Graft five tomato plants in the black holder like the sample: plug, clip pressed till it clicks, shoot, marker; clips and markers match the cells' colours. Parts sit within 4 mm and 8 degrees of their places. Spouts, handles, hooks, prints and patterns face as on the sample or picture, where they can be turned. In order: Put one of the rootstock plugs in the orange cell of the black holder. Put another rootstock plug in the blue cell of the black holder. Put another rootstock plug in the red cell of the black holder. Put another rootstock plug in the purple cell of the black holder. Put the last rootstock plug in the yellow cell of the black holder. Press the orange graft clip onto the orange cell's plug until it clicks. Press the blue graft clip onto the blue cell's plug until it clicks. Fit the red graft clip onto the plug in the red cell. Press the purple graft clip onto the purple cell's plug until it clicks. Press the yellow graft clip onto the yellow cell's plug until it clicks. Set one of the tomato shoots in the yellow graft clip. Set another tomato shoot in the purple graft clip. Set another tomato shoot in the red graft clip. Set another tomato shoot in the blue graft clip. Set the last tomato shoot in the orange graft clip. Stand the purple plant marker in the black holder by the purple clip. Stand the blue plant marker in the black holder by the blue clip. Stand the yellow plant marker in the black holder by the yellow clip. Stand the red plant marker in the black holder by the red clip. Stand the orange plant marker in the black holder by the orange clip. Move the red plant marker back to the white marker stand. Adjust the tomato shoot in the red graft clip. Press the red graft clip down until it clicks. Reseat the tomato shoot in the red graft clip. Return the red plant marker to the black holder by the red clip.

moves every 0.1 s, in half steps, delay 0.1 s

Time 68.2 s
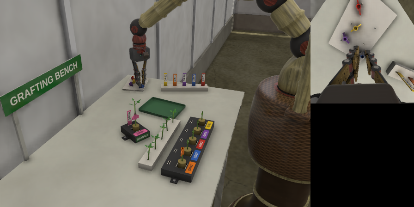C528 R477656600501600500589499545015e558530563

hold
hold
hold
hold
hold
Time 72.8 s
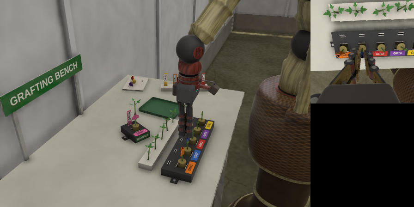C528 R522636456500600500536500593009e591497494

R504512501
R504516499
R502518499
R504526501
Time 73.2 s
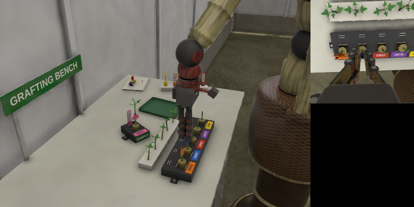C528 R522639456500600500536500593009e590498493

R504532501
R504534501
hold
hold
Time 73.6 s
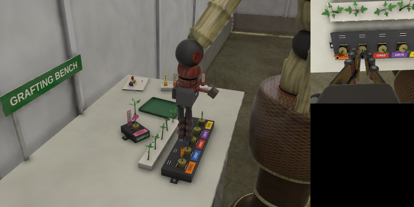C528 R522639456500600500536500593009e589499493

R505522503
R505510503
R507496502
R507486502
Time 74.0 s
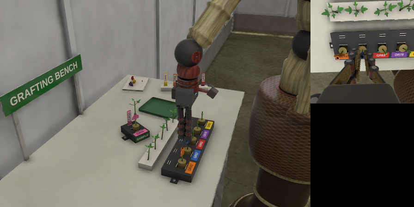C528 R521639456501600500536500593009e589499493

R507484502
hold
hold
hold
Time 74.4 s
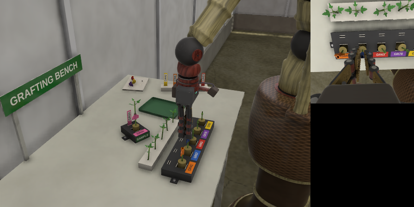C528 R522638456500600500536500593009e591497494

hold
hold
hold
R502494501
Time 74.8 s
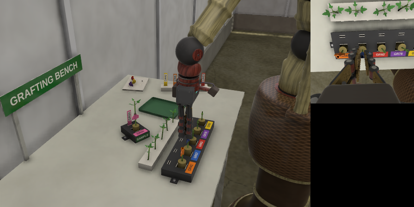C528 R522638456500600500536500593009e591497494

hold
hold
R502498499
hold
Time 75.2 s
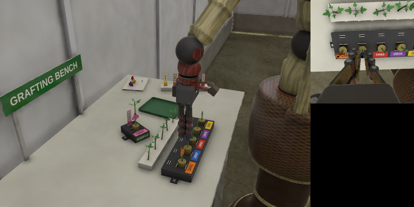C528 R522637456500600500536500593009e591497494

R502500499
R502506501
R504510501500500500509
hold
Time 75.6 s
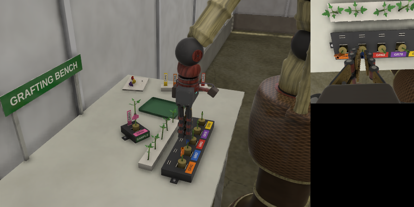C528 R522639456500600500536500593009e590498494

hold
hold
hold
hold
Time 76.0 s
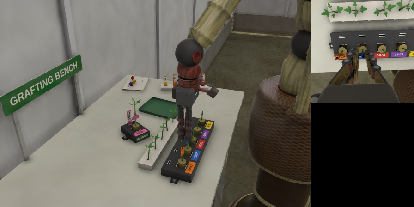C528 R522639456500600500536500593017e590498494

hold
hold
R502486501
R502472506
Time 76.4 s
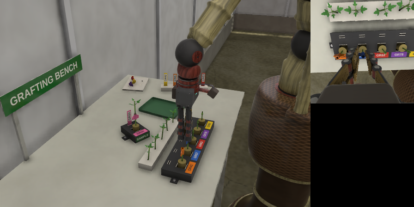C528 R522639456500600500536500593018e590498493

R493458527500496500500
R485458554500490500500
R475472583500486500500
R467492600500484500500
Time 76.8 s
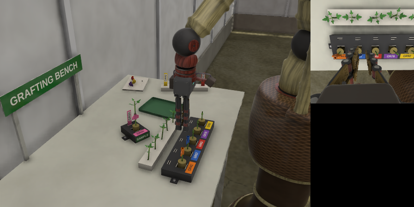C528 R519632463500600500532500595018e592495498

R465504607500484500500
R465508607502484501500
R467506606502482501500
R467506606502482501500
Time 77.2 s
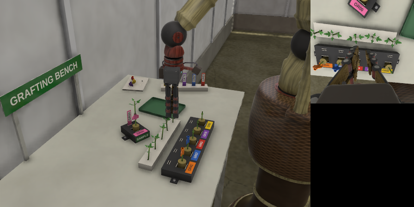C528 R512633482501600499522501597018e589495506

R467506606502482501500
R465506607502482501500
R465504607502482501500
R465506607501484502500
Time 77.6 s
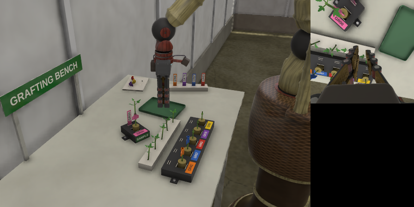C528 R503635507501600500508500600018e584497515

R467506606501484502500
R467506606502482499500
R465504607502482501500
R465506607502482501500
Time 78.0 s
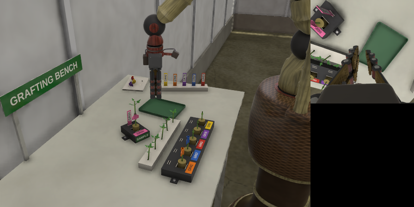C528 R495637529501600499495501600018e578500525

R465506607502482501500
R467504606502482501500
R467504606502484501500
R467504606502484501500
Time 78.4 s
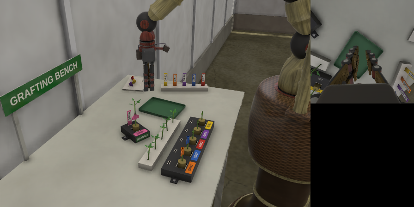C528 R487638551501600499483501598018e572506535

R464506605502482501500
R464506605501482502500
R467506606501484502500
R467504606502484501500
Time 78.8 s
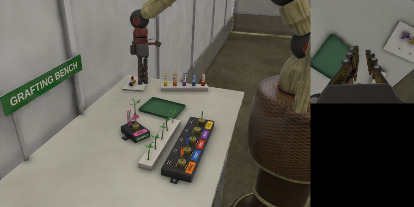C528 R479640573501600499471501596018e566513546

R467504606502482501500
R466504604502482501500
R467506606501482502500
R466506604501484502500
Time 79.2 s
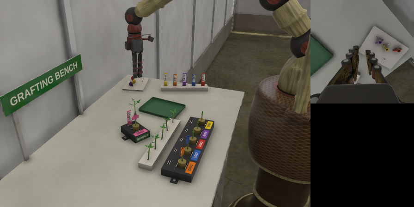C528 R472642595501600500459501591018e560523557

R467506600502484501500
R471510593502484501500
R477522575502488501500
R484534556501492502500
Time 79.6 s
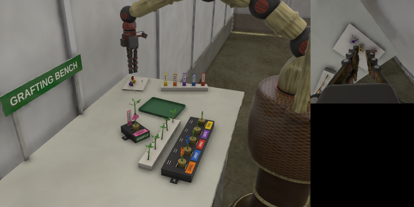C528 R464645616501600500449501586018e554538569

R492536531
R499530511502498501500
R502514499
R503502497
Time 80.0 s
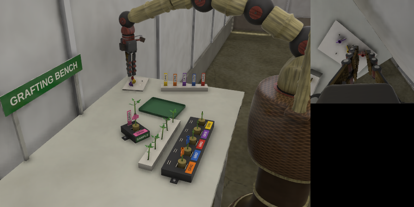C528 R462652622501600500446501584018e551549573

hold
hold
hold
hold
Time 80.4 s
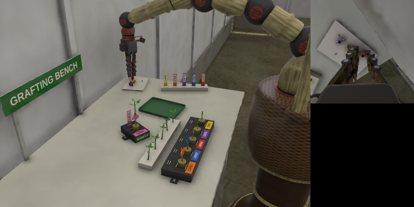C528 R462653622500600500446500584018e551550573

hold
R505494497
hold
hold
hold
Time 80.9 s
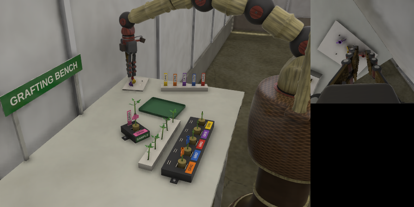C528 R462652621500600501446500584018e551549573

R507504504498494501500
R510512508498490501500
R510518508500492500500
R505516503
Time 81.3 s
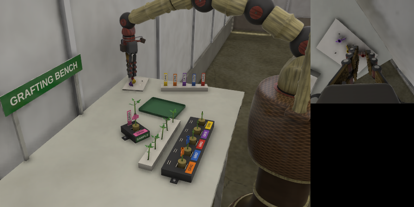C528 R463654622500600500443501582018e551550574

R504508499
R504500499
hold
R504496501500500500488
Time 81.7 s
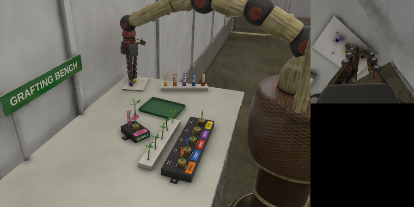C528 R463657623501600500442500582018e551551574

hold
hold
hold
hold
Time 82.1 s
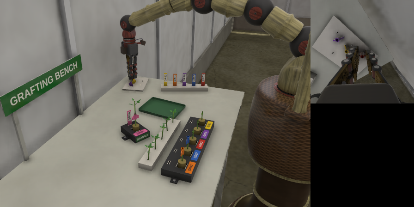C528 R463657623501600500442500581018e551551574

hold
hold
hold
hold
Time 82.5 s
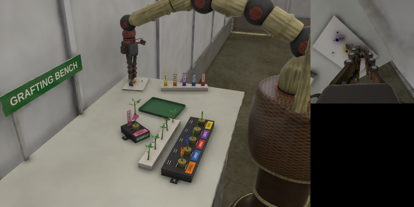C528 R463656623501600500442500582009e551551574

hold
R504486499
R505468497
R507436488
R515414473501504502500
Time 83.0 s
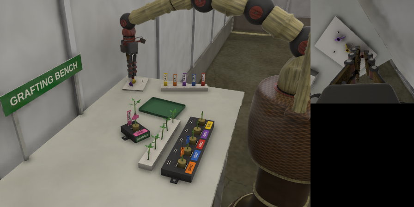C528 R463653622501600500442500582009e551550574

R527416445501510502500
R540434419500516500500
R546458401498518499500
R545474397498520499500
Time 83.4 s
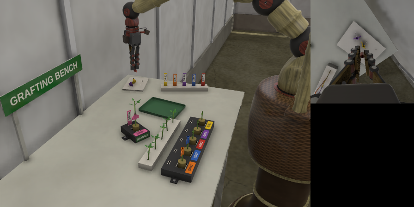C528 R469638610499600501449499586009e557532567

R546486394499520498500
R548488394499520498500
R550488393498520499500
R548488394498522499500
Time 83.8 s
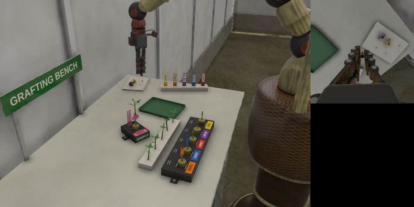C528 R477636590500600501460499592009e565517555

R548488394498520501500
R548488394498520501500
R550488393498520499500
R548488394499520498500
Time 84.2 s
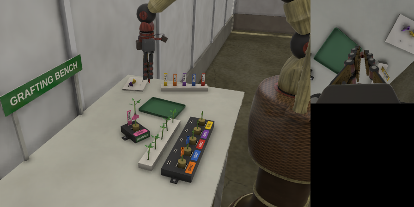C528 R488633566499600501476499597009e573506543

R546488394499520498500
R547488392498520499500
R548490394498520499500
R548488394498520501500
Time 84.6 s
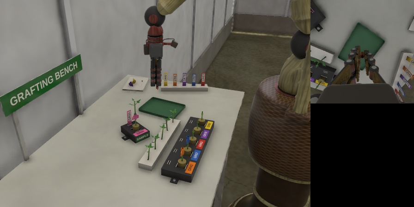C528 R496632546500600501488499599009e580499533

R548488394498520501500
R548488394498520499500
R548488394498520499500
R546488394498520499500
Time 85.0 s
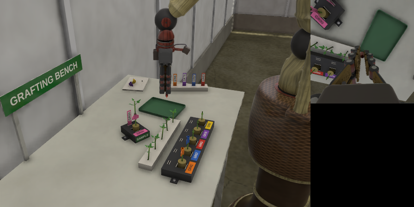C528 R507630521500600501505499600009e588494523

R546488392498520499500
R547488392498520499500
R547488392498520501500
R546488394498520501500
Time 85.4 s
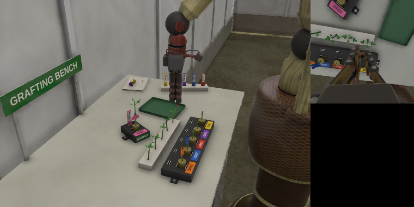C528 R515629502500600501517499599009e595491515

R545490397498520499500
R544496401498520499500
R536510418498516499500
R528524436498512499500
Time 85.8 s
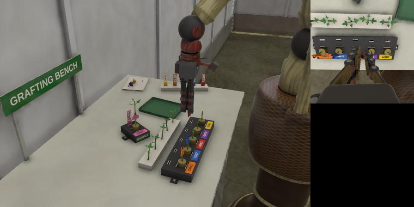C528 R525627481500600501531499595009e600489507

R515532465
R507530486498502501500
R502516499
hold
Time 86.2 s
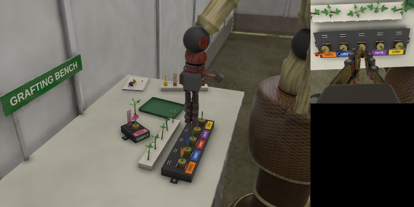C528 R528634472500600501537499593009e598492503

R502496499
hold
hold
hold
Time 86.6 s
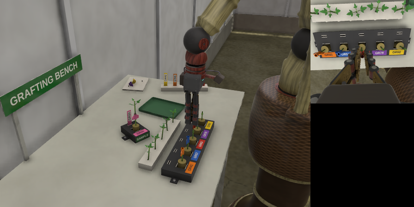C528 R528635472500600500536500593009e598492503

hold
R501496502
hold
hold
hold
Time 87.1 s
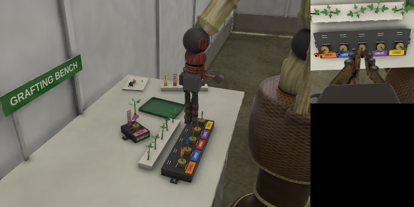C528 R528635472500600500536500593009e598492503

R502504499
R500510500
R500512500
R500510500
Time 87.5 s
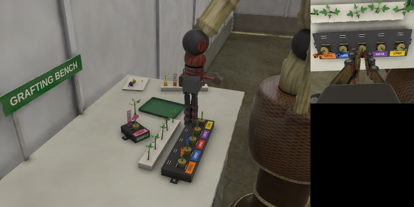C528 R528636472500600500536500593009e597493502

R504512501
R504520501
R504530501
R504540501
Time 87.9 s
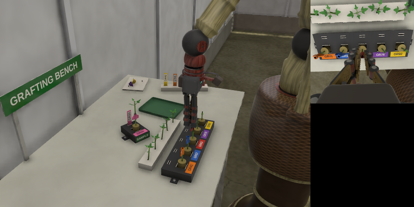C528 R527637472500600500536500593009e596493502

R506548500
R508554500
hold
R515552500502502499504
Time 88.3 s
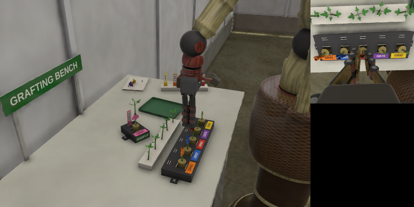C528 R526638472501600500536500593010e594495501

R499498498500500500500
hold
hold
hold
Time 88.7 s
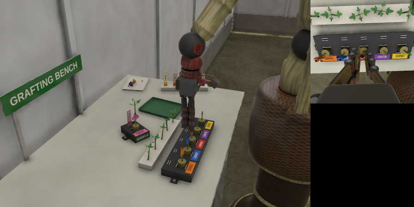C528 R525639471501600500536500593009e594495501

hold
hold
hold
R506494500
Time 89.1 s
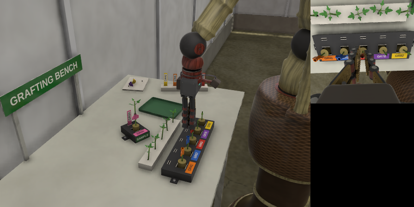C528 R526638471501600500536500593009e594494502

R511492501
R513488501
R513488503
R511490501
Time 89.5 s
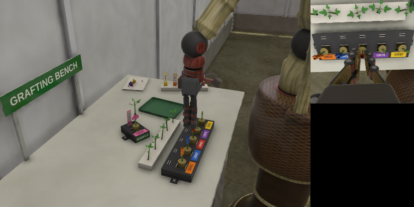C528 R527638471500600500536500593010e596494502

hold
hold
hold
R500504500
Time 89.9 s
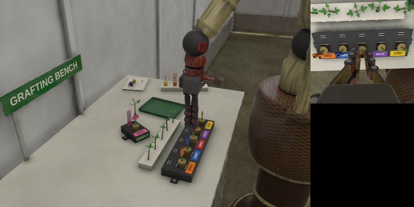C528 R528637472501600500536500593009e597493502

R500510500500500500510
R502508499500500500508
hold
R504498501
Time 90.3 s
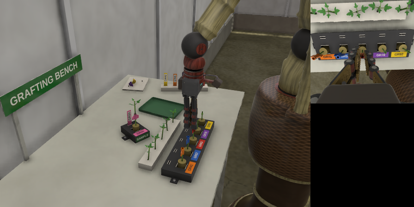C528 R528638471501600500536500593010e595494502

hold
hold
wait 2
R502484501
R501470504
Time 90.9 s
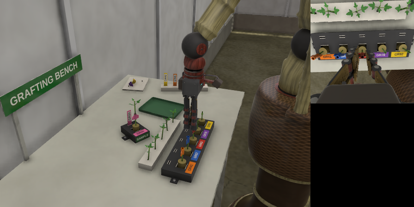C528 R528639472501600500536500593018e595494502

R492460525500494500500
R480460549500488500500
R466474575500482500500
R459494592500478500500
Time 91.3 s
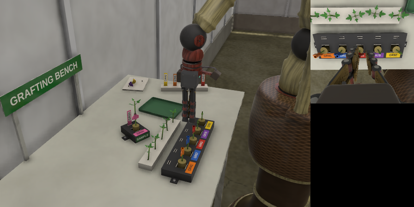C528 R526632476501600500532500595018e598491505

R454506599500478500500
R454508599502478501500
R454506597502476501500
R456508599502476501500
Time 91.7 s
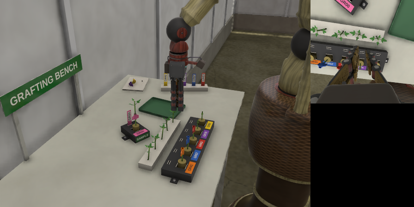C528 R516632496501600499517501598018e592493513

R454508599501476502500
R455508601501476502500
R454508599502476501500
R454508599502476501500
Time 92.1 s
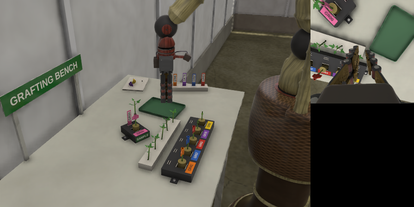C528 R507635514501600499502501600018e585496521

R456508599502476501500
R454506599503476503500
R454506599503476503500
R454508599501478502500
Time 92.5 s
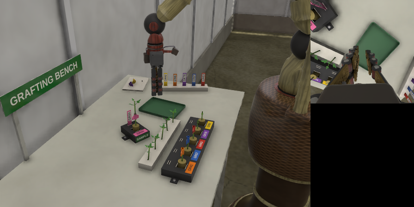C528 R496637537501600499483501599018e577501529

R456508599501478502500
R454508599502476501500
R454506599502476501500
R456508599502476501500
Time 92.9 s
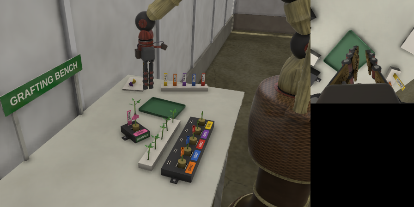C528 R485639558501600499467501594018e570509539

R456506599501476502500
R456506597501476502500
R454506597501478504500
R454508597502478501500
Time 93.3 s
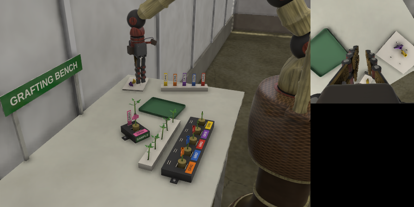C528 R475641578501600499451502587018e562518550

R459510594502478501500
R461514585502480501500
R471524568501484502500
R478534549501488502500
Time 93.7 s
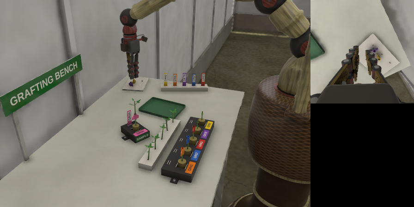C528 R466644597501600499438501578018e555532560

R490536525
R498528509
R504514501
hold
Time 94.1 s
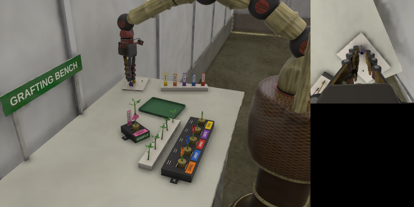C528 R462652604501600499434501575018e551541565

R502496499501498502500
R502496499
hold
hold
